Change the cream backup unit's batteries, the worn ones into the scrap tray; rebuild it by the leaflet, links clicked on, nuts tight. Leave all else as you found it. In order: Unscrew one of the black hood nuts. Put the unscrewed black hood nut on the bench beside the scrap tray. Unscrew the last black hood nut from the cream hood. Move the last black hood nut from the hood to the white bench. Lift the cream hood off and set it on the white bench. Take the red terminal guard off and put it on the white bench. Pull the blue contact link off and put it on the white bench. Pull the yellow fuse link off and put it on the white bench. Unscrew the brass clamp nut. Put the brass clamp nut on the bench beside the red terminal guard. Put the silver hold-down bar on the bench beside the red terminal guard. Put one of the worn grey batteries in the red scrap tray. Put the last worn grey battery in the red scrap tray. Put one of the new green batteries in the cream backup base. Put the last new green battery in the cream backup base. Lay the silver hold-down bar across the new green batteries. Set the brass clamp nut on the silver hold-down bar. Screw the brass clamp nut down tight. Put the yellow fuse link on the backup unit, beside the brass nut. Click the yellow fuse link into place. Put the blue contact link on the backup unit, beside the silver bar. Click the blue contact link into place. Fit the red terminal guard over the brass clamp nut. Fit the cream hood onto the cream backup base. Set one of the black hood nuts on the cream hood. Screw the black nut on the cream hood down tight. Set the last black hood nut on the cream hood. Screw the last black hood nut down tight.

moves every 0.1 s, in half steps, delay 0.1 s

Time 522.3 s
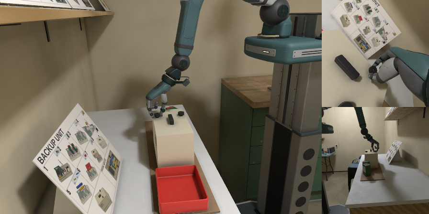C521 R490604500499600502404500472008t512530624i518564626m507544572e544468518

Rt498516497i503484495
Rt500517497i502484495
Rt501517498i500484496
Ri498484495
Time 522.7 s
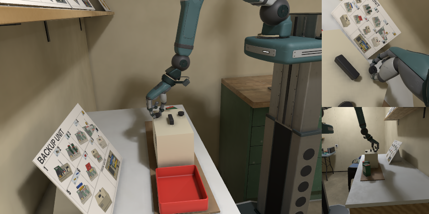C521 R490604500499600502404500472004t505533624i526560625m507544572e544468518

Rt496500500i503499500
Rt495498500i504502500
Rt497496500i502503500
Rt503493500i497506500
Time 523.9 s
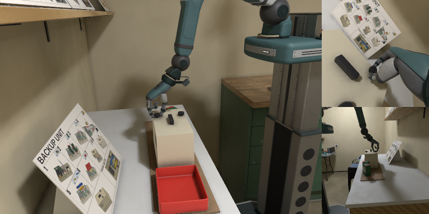C521 R490604500499600502404500472010t515529624i515564626m507544572e544468518

Rt498514496
Rt497514496i504485495
Rt497515496i504484495
Rt497516497i504484495
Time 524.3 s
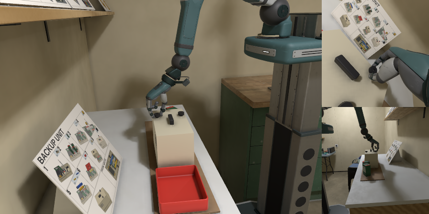C521 R490604500499600502404500472009t511530624i519564626m507544572e544468518

Rt499517497i503484495
Rt501517497i501483495
Rt502517497
Rt496502500i502498500
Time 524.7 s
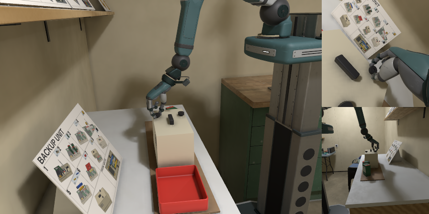C521 R490604500499600502404500472003t504534624i528560626m507544572e544468518

Rt495499500i503501500
Rt496497500i503502500
Rt501495500i499504500
Rt508493500i493507500
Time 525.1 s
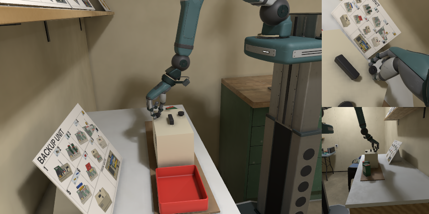C521 R490604500500600502404500472004t499533624i531561626m507544572e544468518

Rt513492500i487507500
Rt513494500i487505500
Rt509501499i492498499
Rt504509498i497491498
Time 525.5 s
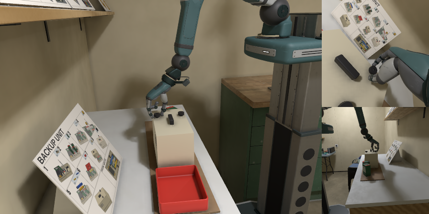C521 R490604500500600502404500472016t513525624i517568626m507544572e544468518

Rt502515497i501485497
Rt498514497i502484497
Ri503485496
Rt498514497
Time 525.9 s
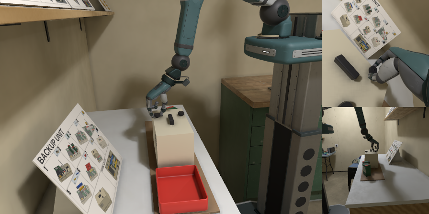C521 R490604500499600502404500472010t514529624i516564626m507544572e544468518

Rt498515496i503485495
Ri504485495
Rt499516496
Rt500517497i503484495
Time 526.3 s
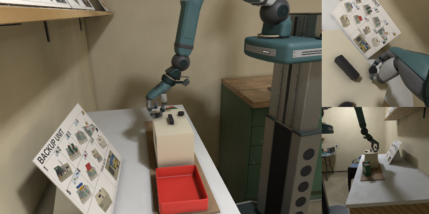C521 R490604500499600502404500472008t509531623i521563626m507544572e544468517

Rt501517498
Rt502516498i500484496
Rt505512499i498488497
Rt503506499i500492498
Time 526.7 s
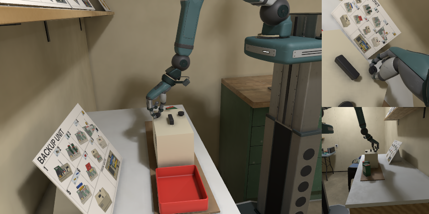C521 R490604500499600502404500472001t503535624i527559626m507544572e544468518

Rt497500500i502499499
Rt495497500i504502500
Rt498495500i501505500
Rt505492500i495507500
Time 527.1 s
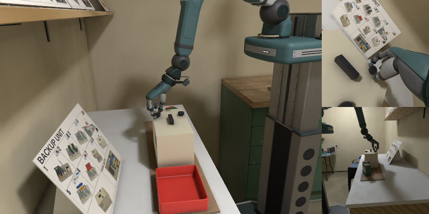C521 R490604500500600502404500472003t499534624i530560626m507544572e544468518

Rt512492500i488508500
Rt514494500i487506500
Rt499501500i501499500
Rt503499500i498501500m500500502
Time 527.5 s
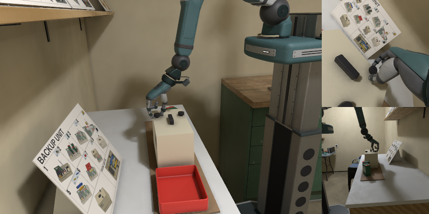C521 R490604500500600502404500472015t512526624i518568626m507544572e544468518

Rt504499500i497501500
Rt506504500i493501500
Rt503507500i496496500
Rt501506500i498495500
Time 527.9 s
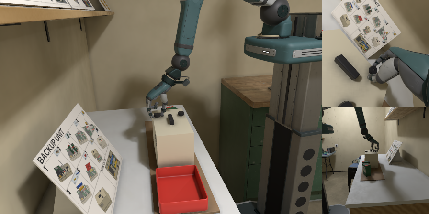C521 R490604500500600502404500472013t514528625i516568626m507544574e544468518

Rt501500500i500493500
Rt501503499i501496499
Rt501508498i501493498m499500499
Rt501514496i501489496m500500497
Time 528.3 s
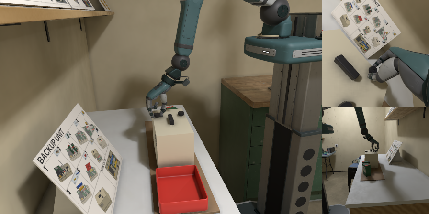C521 R490604500499600502404500472010t515529625i515565626m507544574e544468518

Rt501515496i501488496
Rt501514496i502488496m500500497
Rm500500497
Rm500500497
Rm500500497
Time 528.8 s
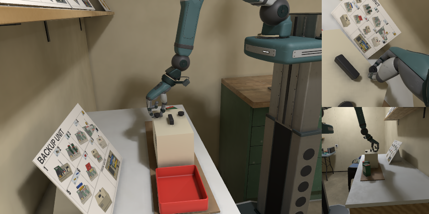C521 R490605500500600502404500472009t515530624i515564625m507544570e544468518

hold
Rm500500497
hold
Rm500500497
hold
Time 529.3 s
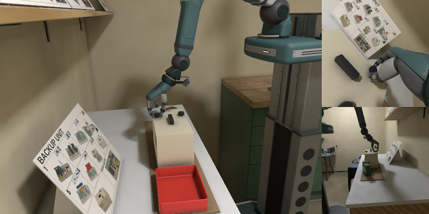C521 R490605500500600502404500472009t515530624i515564625m507544565e544468518

hold
Rm500501498
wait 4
Rt501509498i502491498m500500501
Rt500498500i500502500m500500502
Rt500495500i500505500m500500503
hold
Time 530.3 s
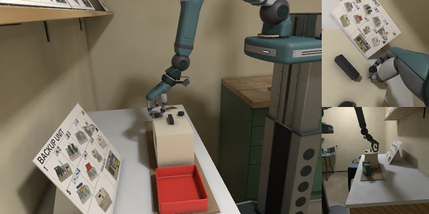C521 R490604500500600502404500472011t515529625i515566626m507545564e544468518

Rm500500502
Rm500499502
hold
Rt500504499i500496499m500500502
Rt501511498i501489498
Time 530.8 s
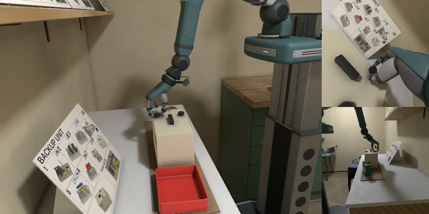C521 R490604500499600502404500472016t514526624i515569625m507544567e544468518

Rt501516497i501484497
Rt498515497i502485497
Rm500500501
Rt498514497i504486496
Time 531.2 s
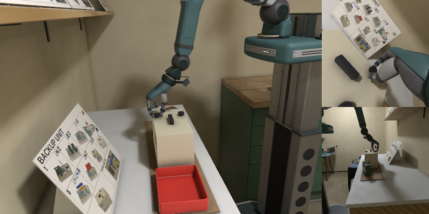C521 R490604500499600502404500472009t514530624i515564625m507544568e544468518

Rt498515496
Rt498516496i504485495
Rt498517496i503485495
Rt499517497i503484496
